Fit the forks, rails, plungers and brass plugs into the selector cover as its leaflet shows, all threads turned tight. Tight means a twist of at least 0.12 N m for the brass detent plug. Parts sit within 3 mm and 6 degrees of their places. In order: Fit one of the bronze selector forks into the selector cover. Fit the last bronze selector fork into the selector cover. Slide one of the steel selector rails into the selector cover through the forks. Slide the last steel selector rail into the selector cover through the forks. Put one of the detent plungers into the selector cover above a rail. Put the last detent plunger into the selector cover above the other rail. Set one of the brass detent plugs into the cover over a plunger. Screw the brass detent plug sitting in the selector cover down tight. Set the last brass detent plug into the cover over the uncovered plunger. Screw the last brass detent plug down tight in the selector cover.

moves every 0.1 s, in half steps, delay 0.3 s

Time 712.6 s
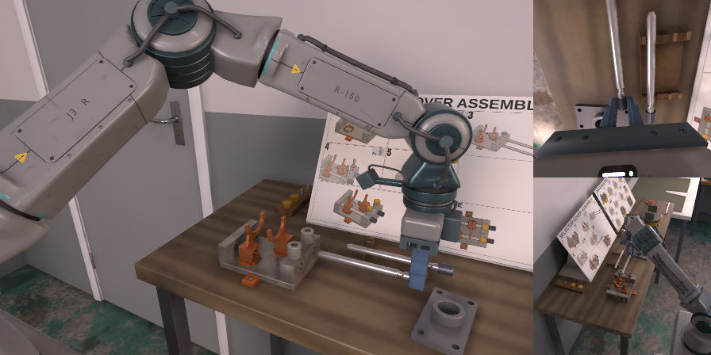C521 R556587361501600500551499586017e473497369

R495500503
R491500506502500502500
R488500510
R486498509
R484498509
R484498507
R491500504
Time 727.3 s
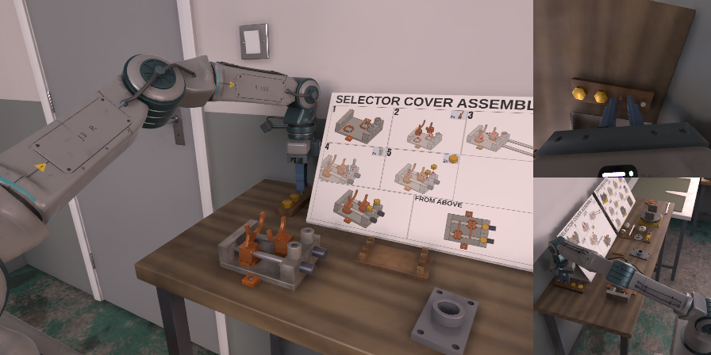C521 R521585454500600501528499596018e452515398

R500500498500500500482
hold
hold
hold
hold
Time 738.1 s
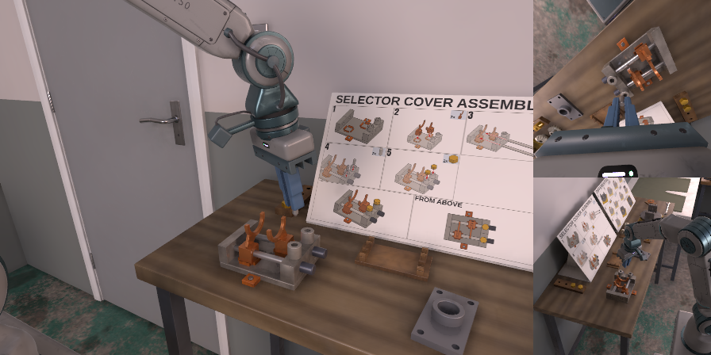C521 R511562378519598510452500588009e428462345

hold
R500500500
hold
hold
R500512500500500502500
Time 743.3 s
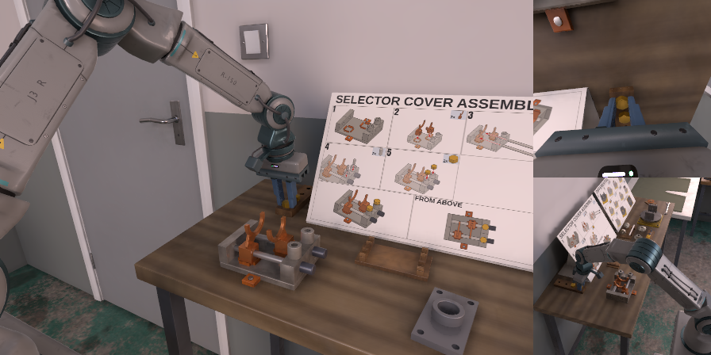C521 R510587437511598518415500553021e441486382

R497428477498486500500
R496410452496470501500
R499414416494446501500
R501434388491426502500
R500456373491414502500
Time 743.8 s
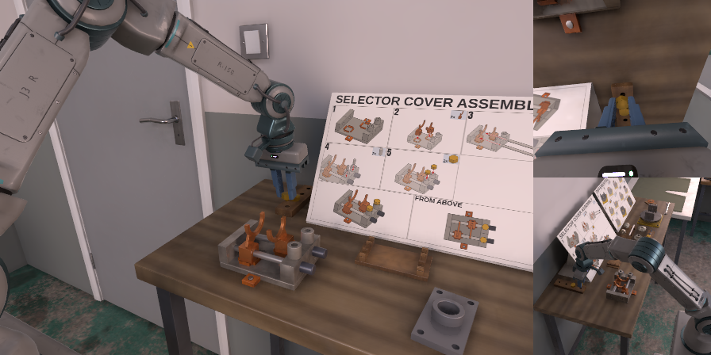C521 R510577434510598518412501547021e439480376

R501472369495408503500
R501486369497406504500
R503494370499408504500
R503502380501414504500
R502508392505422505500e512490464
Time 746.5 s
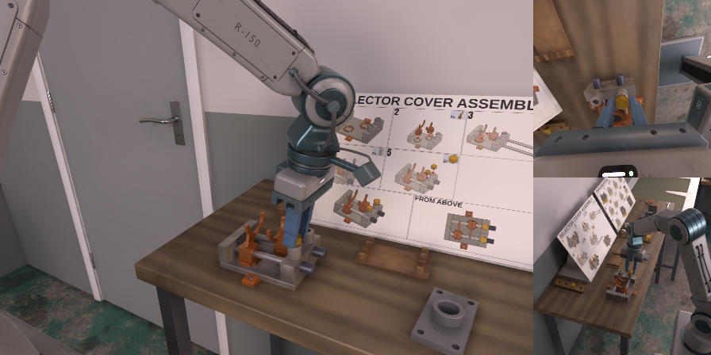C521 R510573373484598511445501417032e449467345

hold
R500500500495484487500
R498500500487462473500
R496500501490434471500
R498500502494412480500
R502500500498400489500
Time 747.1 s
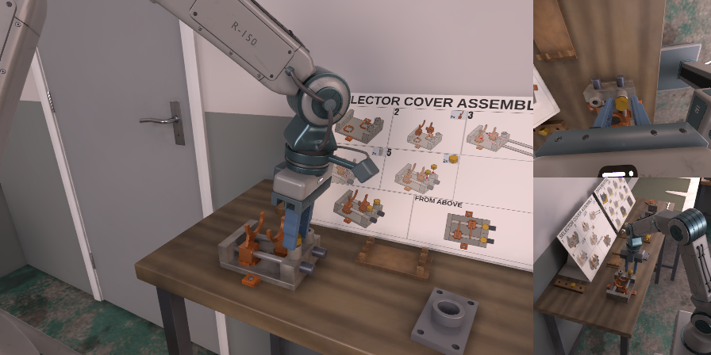C521 R510573373490599507451501413032e448467345

R500500500499402496500
R500500500500424500500e519498467
R500500500500450502500e533500448
R502498498500472500468e529502451
hold
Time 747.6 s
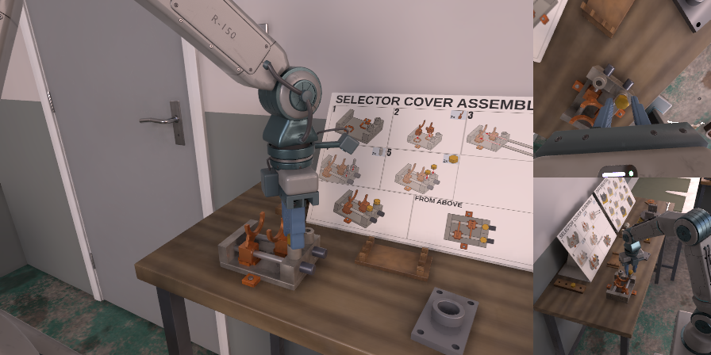C521 R509573373501600500528500404032e444464342

hold
hold
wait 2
R498500500500532500500
R498500500500568500500
R498500500500598500500
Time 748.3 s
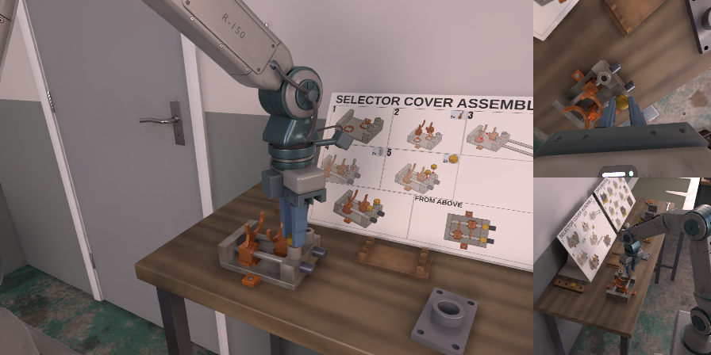C521 R510573373501600500544500410021e448465334

R498500500500614500500
R498500500500622500500
R498500500500624500500
R498500498500624500500
R498500498500624500500
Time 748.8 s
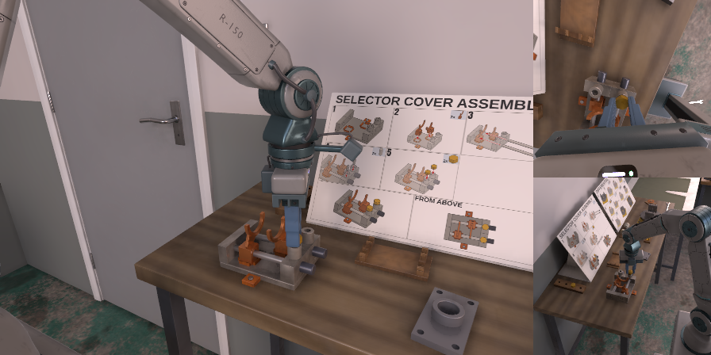C521 R510573373501600500462501408021e447465337

R498500498500624500500
R498500498500624500500
R498500498500624500500
R498500498500624500500
R498500498500624500500
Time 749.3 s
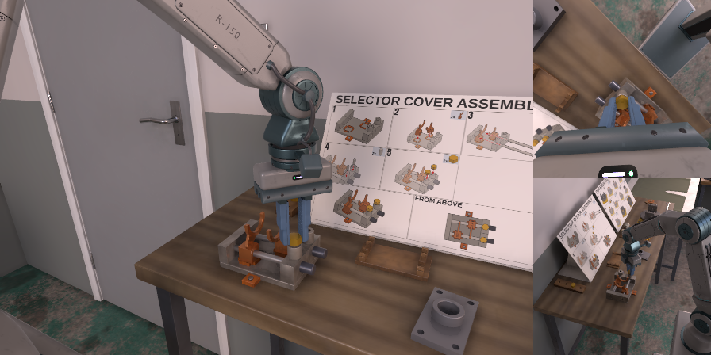C521 R510573373501600500402501483021e445465340

R498500498500624500500
R498500498500624500500
R498498498500624500500
R498498498500624500500
R498498500500624500500
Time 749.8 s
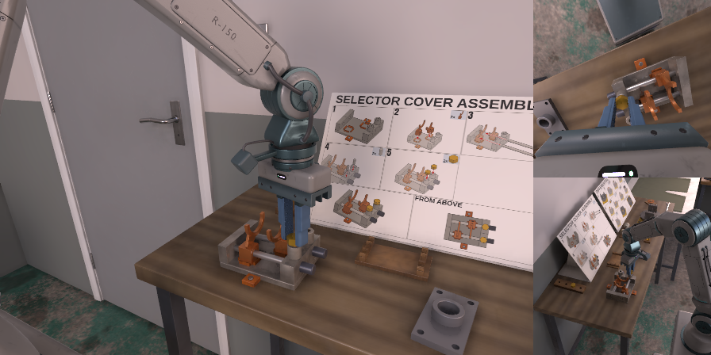C521 R510573373501600501441500581021e443465344

R498498500500624500500
R498498500500624500500
R498498500500624500500
R498498500500624500500
R498498500500624500500
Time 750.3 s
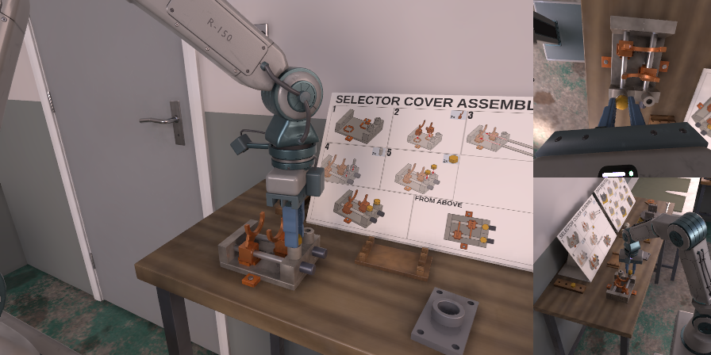C521 R510573373501600501546499589021e441466348

R498498500500624500500
R500498500500624500500
R500498500500624500500
R500496500500624498500
R500496500500618498500
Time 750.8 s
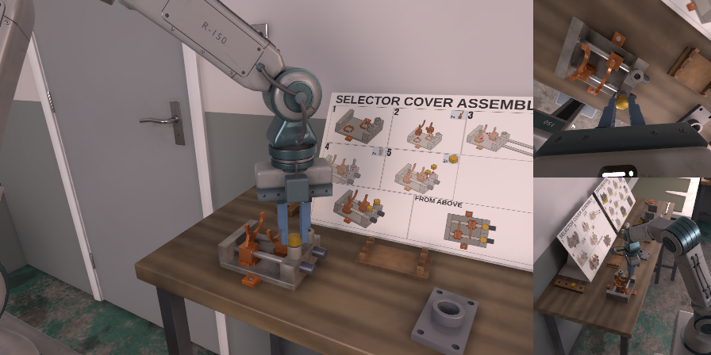C521 R510574373500600500599500486021e437468356

R500496500500594500500
R500496500500566500511
R500496500500536498500
hold
hold
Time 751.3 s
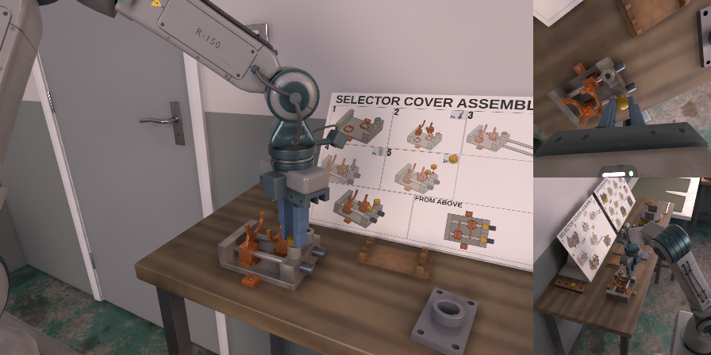C521 R510574373500600500554500416026e434470363

hold
R500500498500466502500
R500500498500432502500
R500500500500402500500
R500500500500386500500
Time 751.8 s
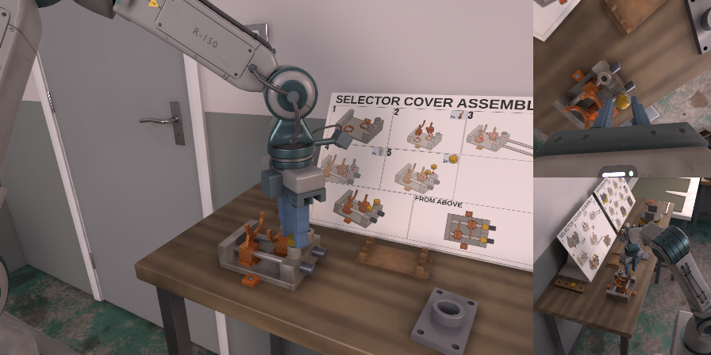C521 R510573373501600500552500414032e433471364

R500500500500378500500
R500500500500378500500
R498500500500378500500
R500500500500376500500
R500500500500376500500
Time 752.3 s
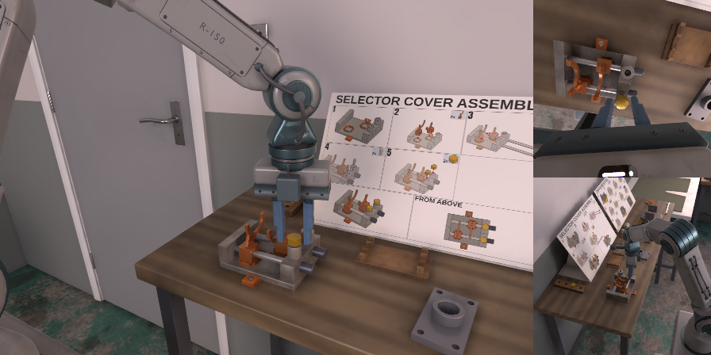C521 R510573373501600501599499486032e436468357

R500500500500376500500
R500500500500376500500
R500500500500378500500
R500500500500378500500
R500500500500376500500
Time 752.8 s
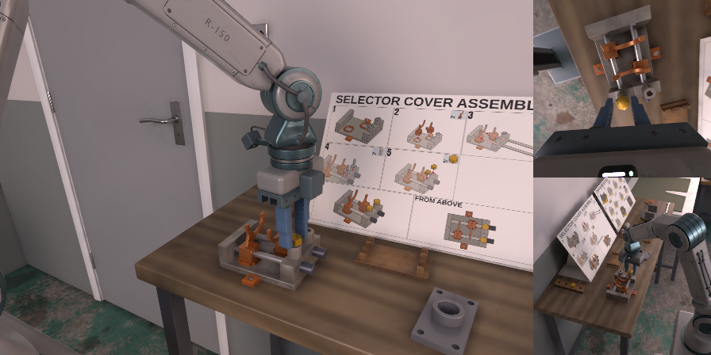C521 R510573373501600501546499589032e440466348

R500500500500376500500
R500500500500376500500
R500500500500378500500
R500500500500378500500
R500500500500376500500
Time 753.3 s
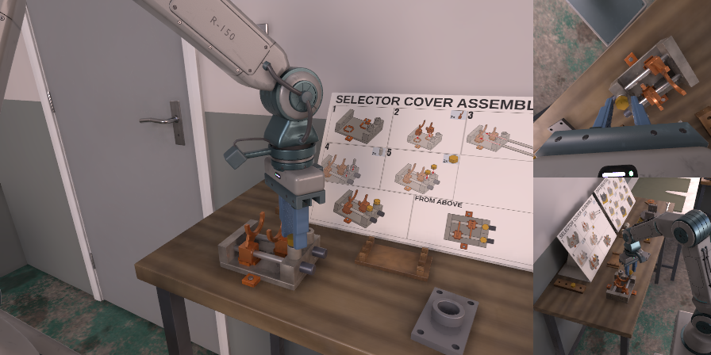C521 R510573373501600501450500587032e443465344

R498500500500376500500
R500500500500376500500
R500500500500376500500
R500500500500376500500
R500500500500378500500
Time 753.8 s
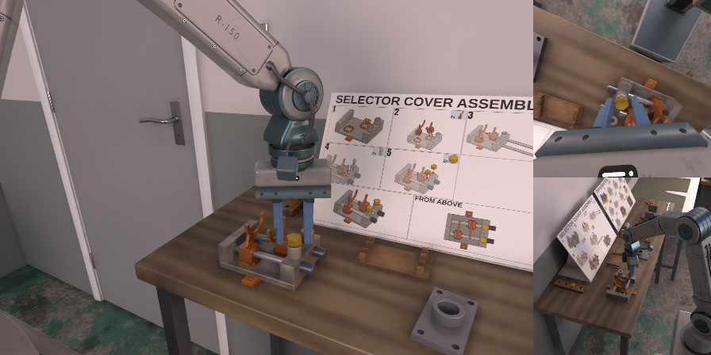C521 R510573373501600501400501494032e445465340

R500500500500378498500
R500500500500376500500
R498500500500376500500
R500500500500382500500
R500500500502406500500
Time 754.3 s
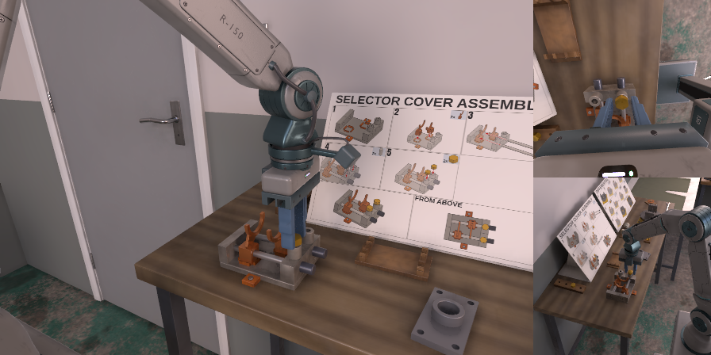C521 R510573373501600500461501408032e447465336

R500500500502434500468
R500500500500464500500
hold
hold
hold
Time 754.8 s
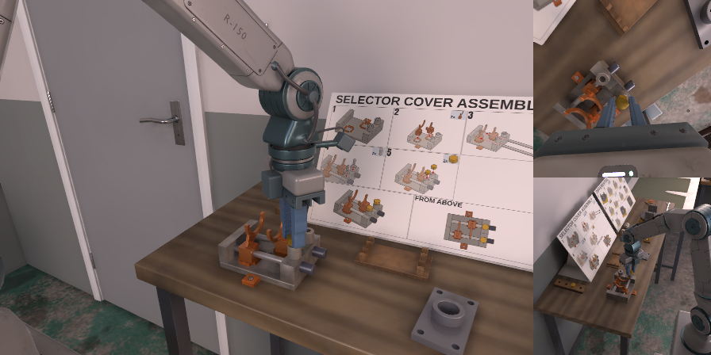C521 R510573373501600501543501410022e449465332

hold
R500500500500532500500
R500500500500568500500
R500500500500598500500
R500500500500614500500
R500500500500622500500
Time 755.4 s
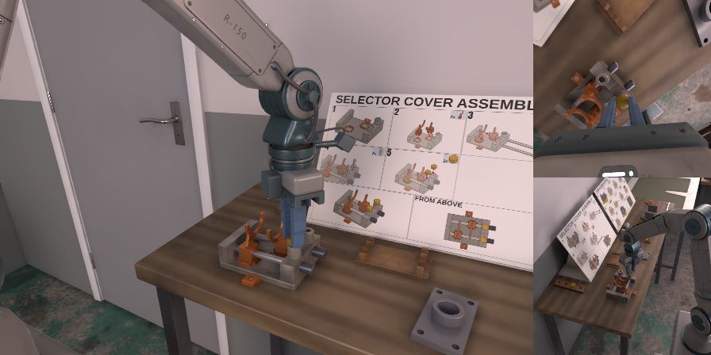C521 R510573373501600501523500403021e449465333

R500500498500624500500
R500500498500624500500
R500500498500624500500
R500500498500624500500e489500522
R498500498500624500500
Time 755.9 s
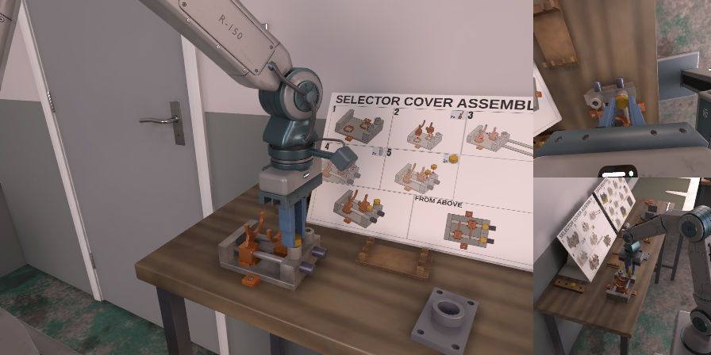C521 R510573373501600501433501425021e447465336

R498500498500624500500
R498500498500622502500
R498500498500622502500
R498500498500624500500
R496500497500624500500
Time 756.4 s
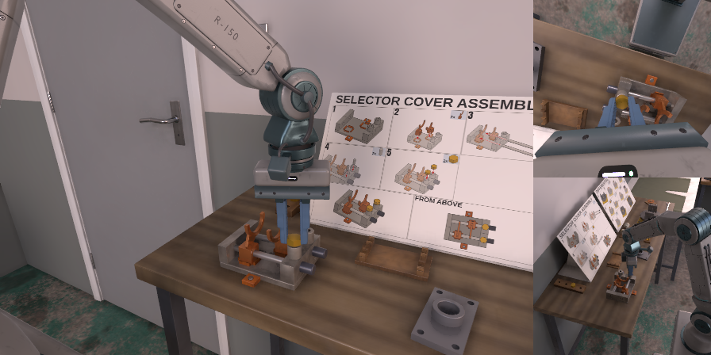C521 R510574373501600501404501527021e444465341

R496500497500624500500
R496500497500624500500
R496500497502624502500
R496498499502624500500
R496498499500624500500
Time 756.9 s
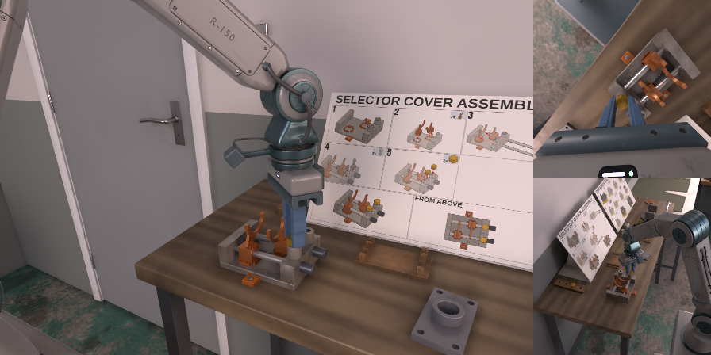C521 R510574373501600500481500598021e442465345

R498498500502624500500
R498498500502622500500
R498498500502622500500
R498498500502624500500
R498498500502624500500
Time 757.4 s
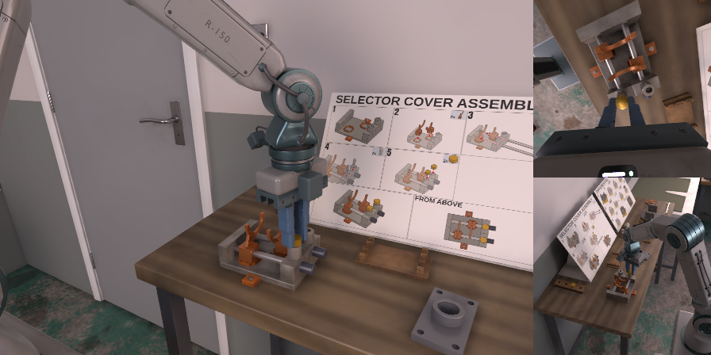C521 R510574373501600500586499551021e439466352

R500498500502624500500
R500498500500622500500
R500496500500618500500
R502496500500596500500
R502496500500568500511
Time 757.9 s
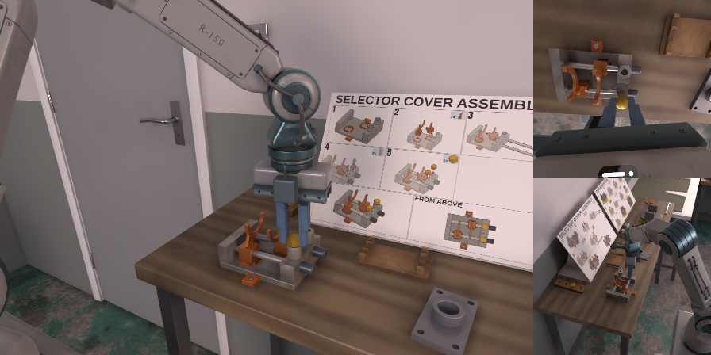C521 R510574373501600501589500455021e436468358

R502496500500536498500
hold
hold
hold
hold
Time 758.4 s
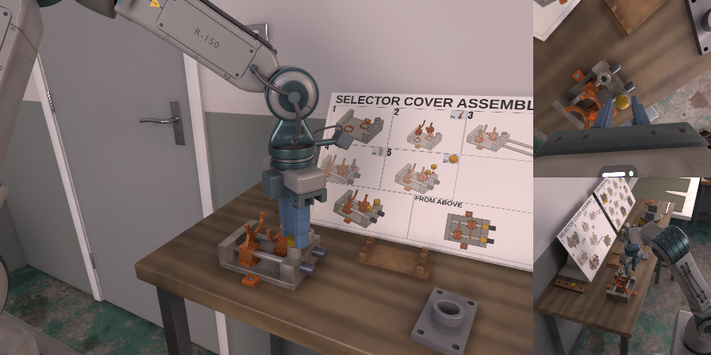C521 R510574373501600501544500410032e433471365

R498500500500466500500
R500500500500432502500
R500500498500402500500
R500500500500386500500
R498500500500378500500
R500500500500378500500
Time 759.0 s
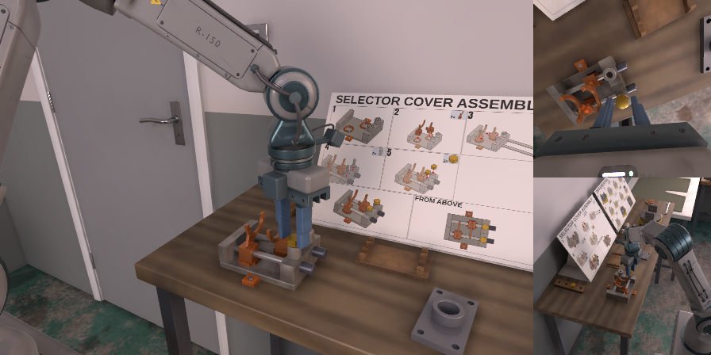C521 R510574373501600500570500429032e434470362

R500500500500378500500
R500500500500376500500
R500500500500376500500
R500500500500376500500
R500500500500378500500
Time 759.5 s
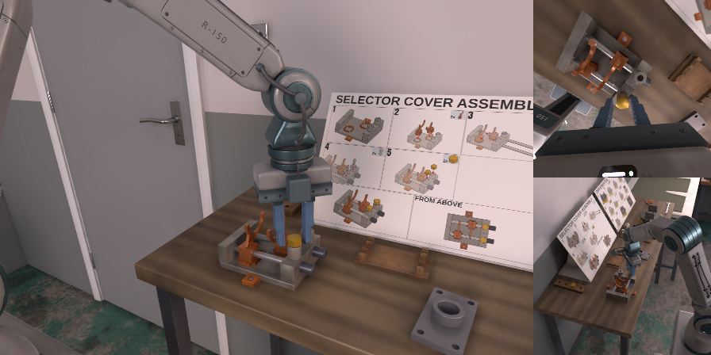C521 R510574373501600501595499530032e438467353

R500500500500378500500
R500500500500376500500
R500500500500376500500
R500500500500376500500
R500500500500378500500
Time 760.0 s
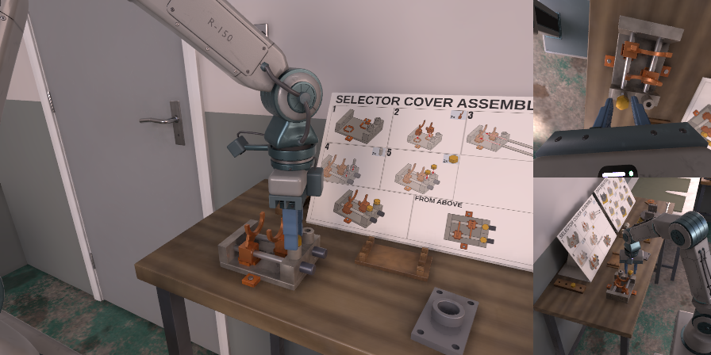C521 R510574373501600501515499599032e441465347

R500500500500378500500
R500500500500376498500
R500500500500376498500
R498500500500376500500
R500500500500378500500
